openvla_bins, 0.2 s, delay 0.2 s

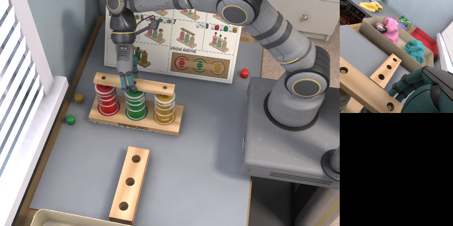R -98 -82 1157, 17 59 79, -21 80 -56, 27, tips 12 18 104, 21 57 106, 5 58 105. Base. Camera 1848, 2 -56 -83

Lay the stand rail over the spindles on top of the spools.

128 129 129 128 128 128 37 128 128 128 128 128 128 128 128 128 128 128 128
